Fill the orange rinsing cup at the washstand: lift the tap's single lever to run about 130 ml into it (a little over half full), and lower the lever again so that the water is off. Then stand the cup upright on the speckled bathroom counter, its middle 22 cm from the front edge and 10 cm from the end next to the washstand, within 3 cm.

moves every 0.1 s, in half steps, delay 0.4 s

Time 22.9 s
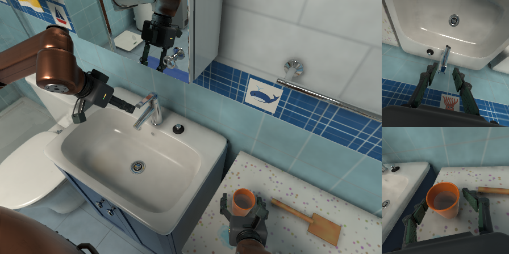C552 R536704328509557582599500489105e524683189 L440649384527586544415500552048e342622371

R496468464
R495450447
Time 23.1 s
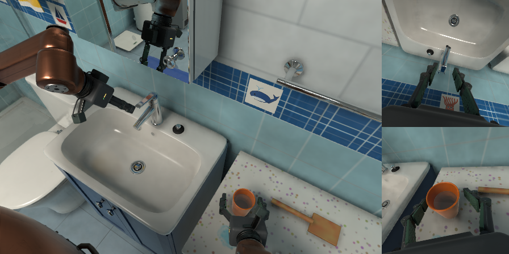C552 R536704328509557582599500489105e524683189 L440649384527586544415500552048e342622371

R493432428
R491420416
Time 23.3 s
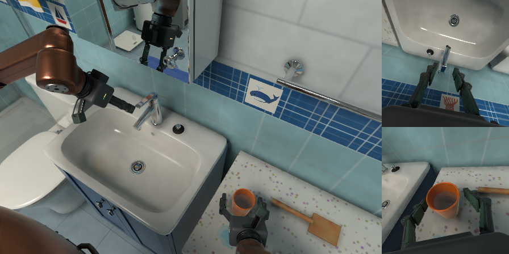C552 R536703328509557582599500489105e524682188 L440649384527586544415500552048e342622371

R489420417
R491428425
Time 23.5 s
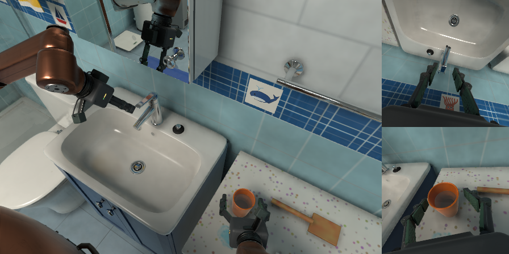C552 R536700325509557582599500489105e524681185 L440649384527586544415500552048e342622371

R492446444
R496466462
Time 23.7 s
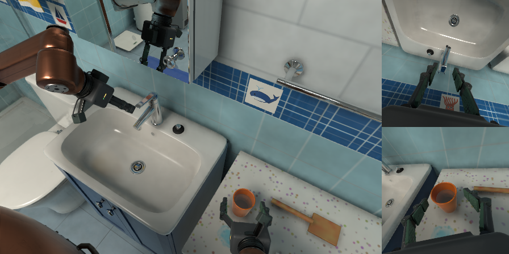C552 R535694319509557582599500489105e525677179 L440649384527586544415500552048e342622371

R498482481
R498494492
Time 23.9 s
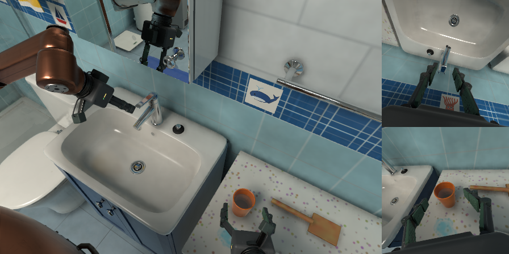C552 R534687312509557582599500489105e526673173 L440649384527586544415500552048e342622371

hold
hold
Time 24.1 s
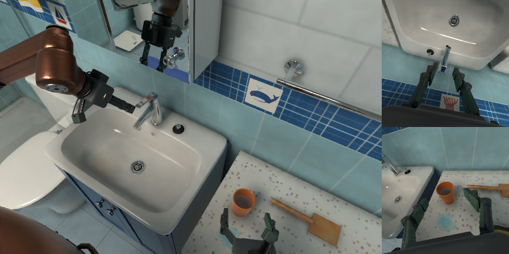C552 R534683307509557581599500489105e526670169 L440649384527586544415500552048e342622371

hold
hold
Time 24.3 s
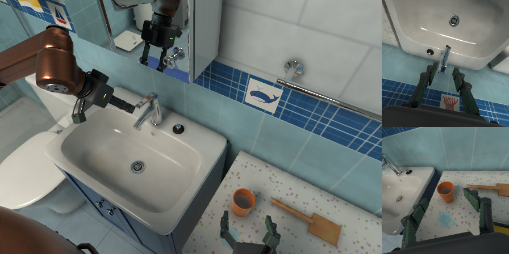C552 R534681305509557581599500489105e526670168 L440649384527586544415500552048e342622371

hold
hold
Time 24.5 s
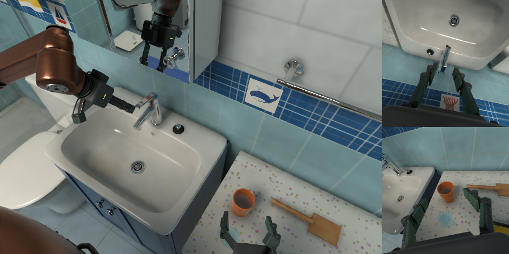C552 R534681305509557581599500489105e526670168 L440649384527586544415500552048e342622371

hold
hold
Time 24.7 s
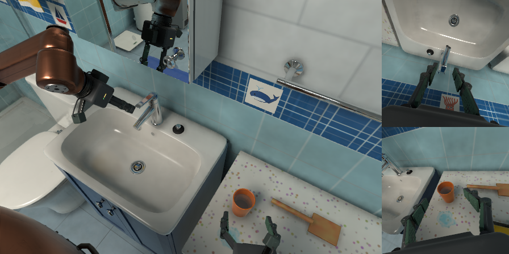C552 R534681305509557582599500489105e526670168 L440649384527586544415500552048e342622371

hold
hold
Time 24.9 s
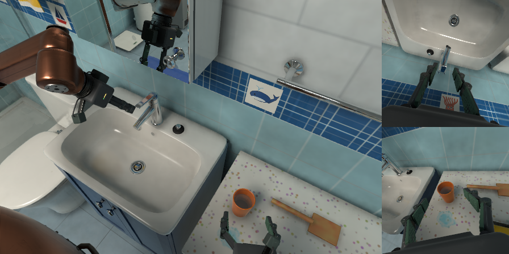C552 R534681305509557582599500489105e526670168 L440649384527586544415500552048e342622371

hold
hold
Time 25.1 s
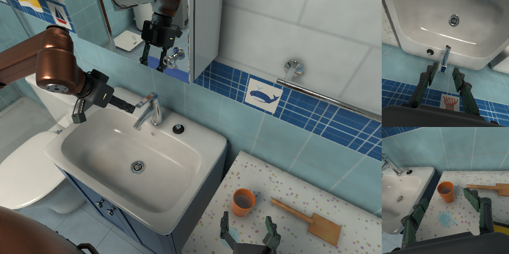C552 R534681305509557582599500489105e526670168 L440649384527586544415500552048e342622371

hold
hold
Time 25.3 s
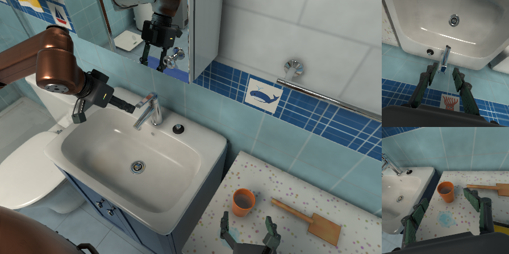C552 R534681305509557582599500489105e526670168 L440649384527586544415500552048e342622371

hold
hold
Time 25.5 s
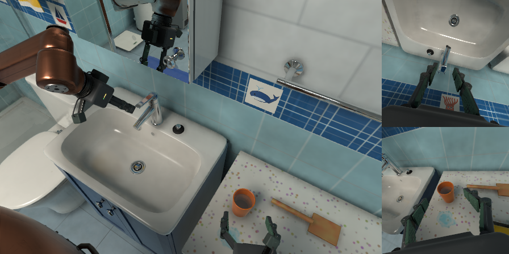C552 R534681305509557582599500489105e526670168 L440649384527586544415500552048e342622371

hold
hold
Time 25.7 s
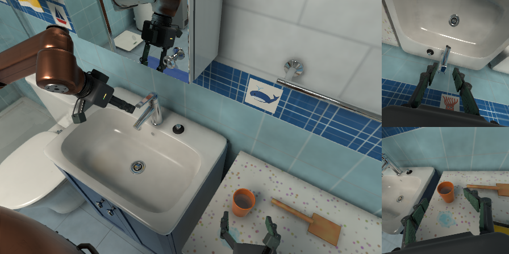C552 R534681305509557582599500489105e526670168 L440649384527586544415500552048e342622371

done
